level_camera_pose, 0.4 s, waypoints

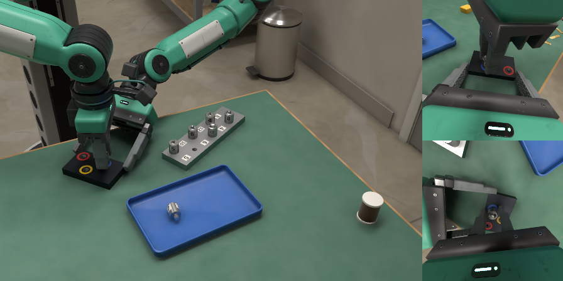R -182 560 652, 0 100 0, 2 0 -100, 27. L -188 578 672, -36 43 -83, -92 0 39, 100. Camera 594, 2 62 78, 100 -2 0
R454640413500600500502500400027 L453644418464543417408500539100

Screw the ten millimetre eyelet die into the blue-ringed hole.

R454640413500600500566500425027 L453644418464543417408500540090
